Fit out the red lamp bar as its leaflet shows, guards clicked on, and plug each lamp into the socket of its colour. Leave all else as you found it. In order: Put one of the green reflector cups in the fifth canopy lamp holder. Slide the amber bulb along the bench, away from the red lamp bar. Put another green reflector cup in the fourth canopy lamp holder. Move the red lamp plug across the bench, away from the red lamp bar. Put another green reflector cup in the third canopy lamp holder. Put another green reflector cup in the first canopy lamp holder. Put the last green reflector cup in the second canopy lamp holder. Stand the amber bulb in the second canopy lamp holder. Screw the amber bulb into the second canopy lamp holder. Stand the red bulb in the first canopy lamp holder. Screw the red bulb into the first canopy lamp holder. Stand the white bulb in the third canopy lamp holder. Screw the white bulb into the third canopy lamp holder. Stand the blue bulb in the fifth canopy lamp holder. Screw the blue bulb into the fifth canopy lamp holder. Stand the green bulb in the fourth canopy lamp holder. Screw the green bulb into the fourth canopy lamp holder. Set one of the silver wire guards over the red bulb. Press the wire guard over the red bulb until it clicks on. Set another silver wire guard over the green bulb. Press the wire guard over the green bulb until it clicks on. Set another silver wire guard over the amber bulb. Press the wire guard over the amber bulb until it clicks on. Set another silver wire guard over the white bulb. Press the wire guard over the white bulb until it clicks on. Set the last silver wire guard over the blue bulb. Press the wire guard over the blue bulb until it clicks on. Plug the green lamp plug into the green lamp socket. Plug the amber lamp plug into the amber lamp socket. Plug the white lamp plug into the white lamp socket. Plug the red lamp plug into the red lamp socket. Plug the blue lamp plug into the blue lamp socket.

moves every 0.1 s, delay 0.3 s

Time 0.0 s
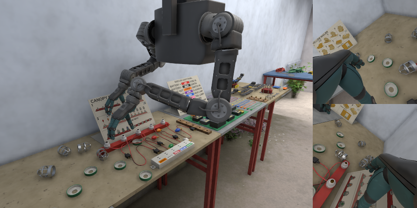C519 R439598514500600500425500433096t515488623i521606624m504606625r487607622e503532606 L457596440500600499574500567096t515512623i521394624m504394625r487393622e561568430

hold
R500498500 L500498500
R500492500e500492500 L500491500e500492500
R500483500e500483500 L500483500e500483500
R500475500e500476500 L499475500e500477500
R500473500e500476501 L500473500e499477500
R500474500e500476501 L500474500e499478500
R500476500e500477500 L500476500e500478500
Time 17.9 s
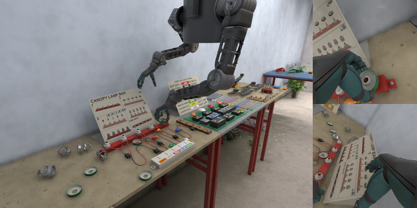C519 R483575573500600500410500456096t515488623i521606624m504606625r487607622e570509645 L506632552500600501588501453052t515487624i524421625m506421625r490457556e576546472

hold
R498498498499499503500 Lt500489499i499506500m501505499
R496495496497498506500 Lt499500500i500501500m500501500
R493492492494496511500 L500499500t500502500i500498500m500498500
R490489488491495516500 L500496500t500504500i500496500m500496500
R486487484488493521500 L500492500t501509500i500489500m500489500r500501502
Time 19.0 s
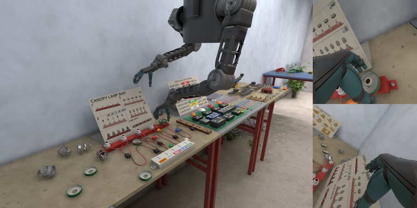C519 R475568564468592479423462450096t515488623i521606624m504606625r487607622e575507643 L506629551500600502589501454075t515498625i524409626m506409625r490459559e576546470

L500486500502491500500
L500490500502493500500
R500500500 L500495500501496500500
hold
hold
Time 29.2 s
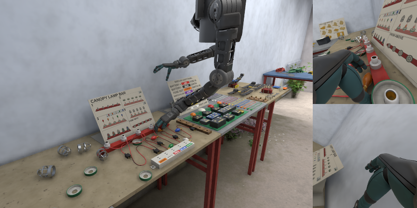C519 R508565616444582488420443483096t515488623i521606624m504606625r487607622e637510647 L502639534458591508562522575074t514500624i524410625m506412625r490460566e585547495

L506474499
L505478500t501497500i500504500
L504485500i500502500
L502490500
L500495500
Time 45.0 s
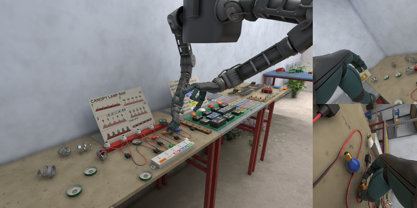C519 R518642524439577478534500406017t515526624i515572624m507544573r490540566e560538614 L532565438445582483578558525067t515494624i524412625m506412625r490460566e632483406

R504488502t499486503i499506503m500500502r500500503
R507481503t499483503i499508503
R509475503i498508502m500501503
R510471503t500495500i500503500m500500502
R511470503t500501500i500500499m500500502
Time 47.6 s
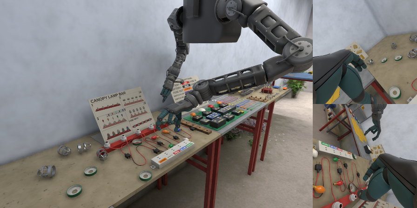C519 R509588536458589482491476403016t515525625i515569626m507544574r490540566e555515647 L506588427469594484583534545076t515499624i524408625m506408625r490460566e624515418

R453479528484521495500 L478552491506492490500
R456476527483522497500 L482555492506492491500
R460474525484521498500 L484553492506492492500e459518519
R467474521486519499500 L486547494505493493500e462513517
R474477516489516500500 L488538495504495494500
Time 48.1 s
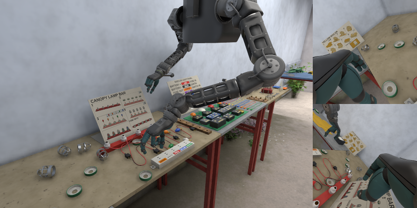C519 R485577549462588472455455423016t515525625i515569626m507544574r490540566e560508649 L492610421488599492580514558076t515499624i524408625m506408625r490460566e603529425

R483483510492511500500 L493527496503496495500
R489489507495507501500 L496517497502497497500
R494494504497504501500 L498508499
hold
hold
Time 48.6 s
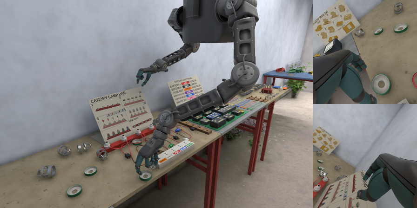C519 R471566557455582465436443448016t515525625i515569626m507544574r490540566e572509643 L486630419499600500575501567076t515499624i524408625m506408625r490460566e585536433

hold
L498503502
L496508505
L493514509
R500500500 L492518510
L494520508
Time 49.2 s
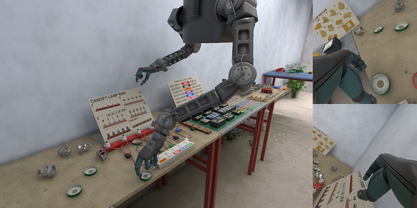C519 R470565558454581465435442451016t515525625i515569626m507544574r490540566e574510641 L486631419500600500574500567076t515499624i524408625m506408625r490460566e583536435

L497518505
L499513502
L500509500
hold
hold
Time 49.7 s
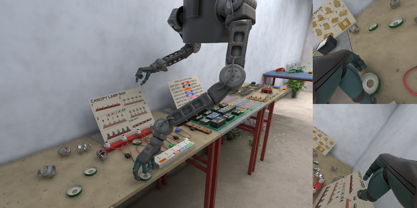C519 R470565558454581465435442451016t515525625i515569626m507544574r490540566e574510641 L483640423500600500574500567076t515499624i524408625m506408625r490460566e576538441

hold
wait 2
Lt500487500i500512500m500512500
hold
Lt500488500i500511500m500512500
Lt500496500i500502500m500503500
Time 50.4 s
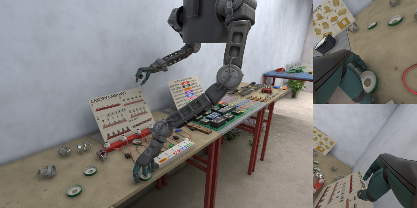C519 R470565558454581465435442451016t515525625i515569626m507544574r490540566e574510641 L483642423500600500574500567076t515499624i524408625m506408625r490460566e574539443

Lt500494500i500502500m500502499r500500499
Lt501486499i499506500m500505499r500500497
Lt501480497i499509499m500509498
Lt501482497r500500497
Lt501480497i499512499m500512498r500500497
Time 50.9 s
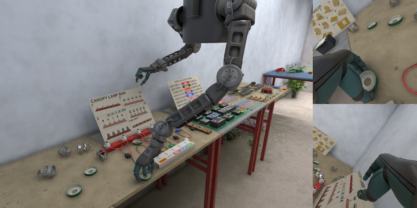C519 R470565558454581465435442451016t515525625i515569626m507544574r490540566e574510641 L483642423500600500574500567055t515488625i524418626m506418625r490460565e574539443

hold
Lr500500497
Lr500500497
hold
Lr500499497
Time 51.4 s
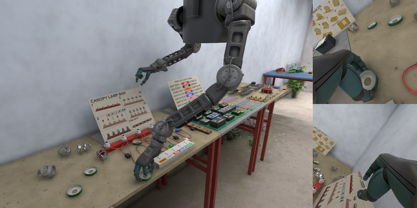C519 R470565558454581465435442451016t515525625i515569626m507544574r490540566e574510641 L483642423500600500574500567052t515486624i524419626m507420625r490459561e574539443

hold
hold
L500498500r500499499
L500494500
L500489502500501500500
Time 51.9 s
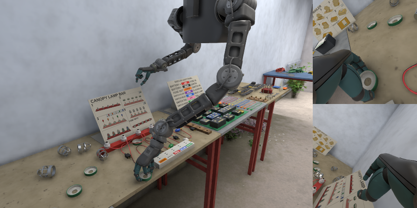C519 R470565558454581465435442451016t515525625i515569626m507544574r490540566e574510641 L483642423500600500574500567052t515487624i524420626m507420625r490459557e574539443

L501484505500502500500
L501478514500505500500
L501472522500508500500e518495484
L502469534500512500500
L502467542500515500500
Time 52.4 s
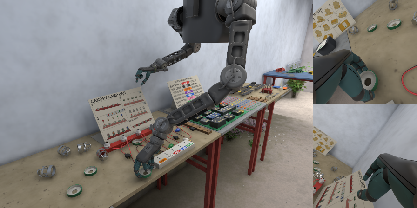C519 R470565558454581465435442451016t515525625i515569626m507544574r490540566e573510641 L483637425500600500575500566052t515487624i524420626m507420625r490458556e577538441

L503469550501517499500
L503471553501519499500
L503475555501519500500
L503479557501519500500e500499497
L504484559501518500500e496500501
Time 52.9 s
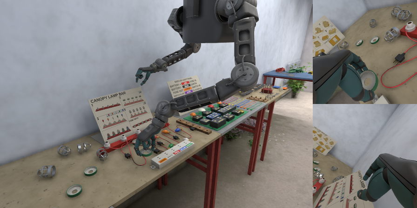C519 R470565558454581465435442451016t515525625i515569626m507544574r490540566e573510641 L484621444500600500589500546052t515487624i524420626m507420625r490458556e586536434

L502487559500519500500e492502504
L503489561500519500500e490504509
L503490561501519500500e488505510
L503490561501518500500e486504512
L503492561501518500500e483505514
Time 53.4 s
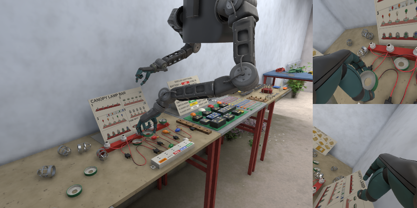C519 R470565558454581465435442451016t515525625i515569626m507544574r490540566e574510641 L484612473500600500599500515052t515487624i524420626m507420625r490458556e586536434

L503494562501519500500e481505516
L503498561501519500500e479505519
L502502559500519500500e477504522
L503506558500518500500e477504524
L502507551501516500500e479503523
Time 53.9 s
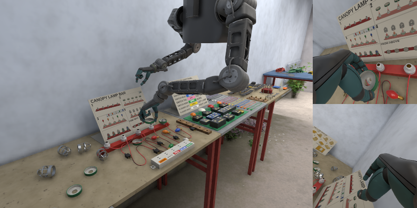C519 R470565558454581465435442451016t515525625i515569626m507544574r490540566e574510641 L486609504500600501598500482052t515487624i524420626m507420625r490458556e579539441

L503507543501513500500e482502520
L501505530500509500500
L501503520500506500500
hold
L501501502
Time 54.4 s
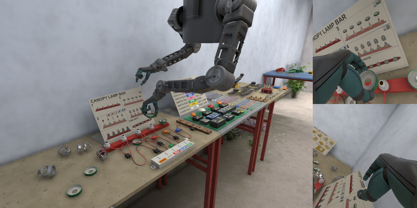C519 R470565558454581465435442451016t515525625i515569626m507544574r490540566e574510641 L486611530500600501590500456052t515487624i524420626m507420625r490458556e568540452

hold
L500500500
hold
L499502500
L500505500
L500511500
L500518500501500500500
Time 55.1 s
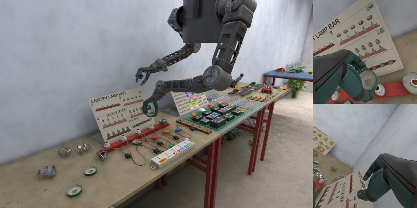C519 R470565558454581465435442451016t515525625i515569626m507544574r490540566e574510641 L487612533500600501588500453052t515487624i524420626m507420625r490458556e566541454

L499524500
L499527500
L499526500
L499524500
L500519500
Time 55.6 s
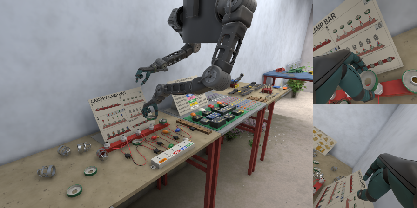C519 R470565558454581465435442451016t515525625i515569626m507544574r490540566e574510641 L486619533501600502588500453052t515487624i524420626m507420625r490458556e566541457

L500515500
L500511500
L499507500
L500504500
hold
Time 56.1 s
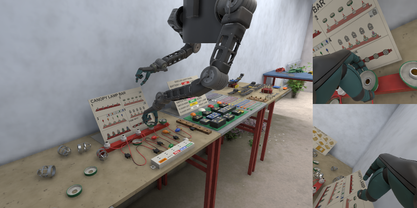C519 R470565558454581465435442451016t515525625i515569626m507544574r490540566e574510641 L486630533501600502588500453052t515487624i524420626m507420625r490458556e565542462

hold
hold
Lt500489499i500506499m500505499
Lt501500500i500501500m500501500
Lt500502500i500498500m500498500
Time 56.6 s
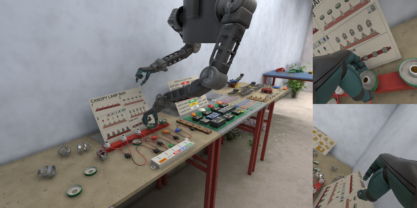C519 R470565558454581465435442451016t515525625i515569626m507544574r490540566e574510641 L486632533501600502588500453052t515487624i524420626m507420625r490458556e565542464

Lt500504500i500495500m500496500
Lt500509500i500489500m500489500r500501502
Lt500511500i500489500m500488500r500501505
Lt500508500i500493500m500492500r500501506
Lt500503500r500501506
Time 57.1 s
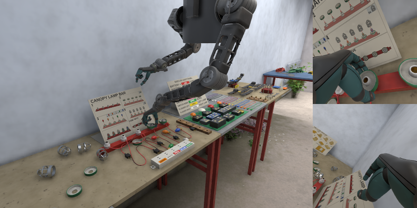C519 R470565558454581465435442451016t515525625i515569626m507544574r490540566e574510641 L486632533501600502588500453057t516490625i524417626m507418626r490458556e565542464

L500499500r500501505
L500497500m500501500r500501504
L500494500
L500490500500499500500
L500484500500497500500e502499493
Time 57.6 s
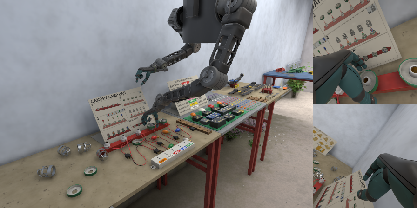C519 R470565558454581465435442451016t515525625i515569626m507544574r490540566e574510641 L486632533501600502588500453077t515499625i524407626m507407626r490460564e565542464

L500480500500494500500
L500478499500492500500
L500480500500490500500
L500483500499490500500
L500488501499491500500
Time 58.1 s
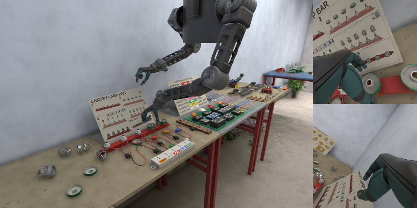C519 R470565558454581465435442451016t515525625i515569626m507544574r490540566e573510641 L486626533500600502590501457077t515499625i524407626m507408626r490460566e566542461

L500493501500494500500
hold
hold
L500500500
hold
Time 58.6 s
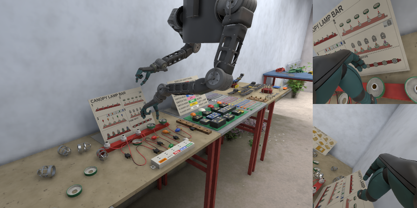C519 R470565558454581465435442451016t515525625i515569626m507544574r490540566e573510641 L486618533500600502596500471077t515499625i524407626m507408626r490460566e571544463

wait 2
B503501500
B513503500
B527507500
L497499498 B542512500
B553515500
B560516500
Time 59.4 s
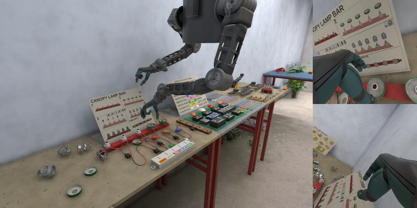C519 R470565557454582465435442451016t515525625i515569626m507544574r490540566e572510640 L486618533500600502596500471077t515499625i524407626m507408626r490460566e570544462

B562517500
B561516500
B555515500
B546513500
B533509500
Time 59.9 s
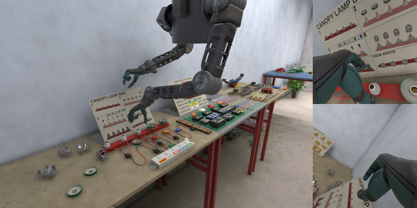C519 R449565539454581465435442451016t515525625i515569626m507544574r490540566e553510622 L465618514500600502596500471077t515499625i524407626m507408626r490460566e550544444

B519504500
hold
hold
hold
hold
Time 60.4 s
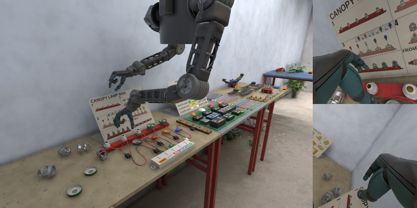C519 R433565524454581465435442451016t515525625i515569626m507544574r490540566e536510607 L448618499500600502596500471077t515499625i524407626m507408626r490460566e534544429

hold
hold
L501499496500497500500
L502498490500493500500
L505498482500488500500
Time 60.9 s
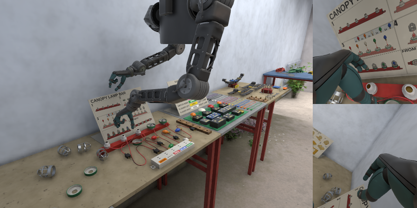C519 R433565524454581465435442451016t515525625i515569626m507544574r490540566e537510608 L449618500500600502596500471077t515499625i524407626m507408626r490460566e534544429

L506498475500483500500
L508499466499476500500
L510502458499471500500
L511507454499467500500e527503503
L511512453499466500500
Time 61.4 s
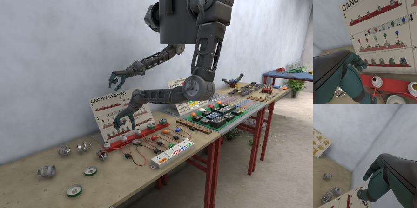C519 R433565524454581465435442451016t515525625i515569626m507544574r490540566e536510608 L451617492500600502600500490077t515499625i524407626m507408626r490460566e540545428

L509516456499467500500
L509520460499469499500
L507521467499473499500
L505519474499477500500
L504514483500484500500
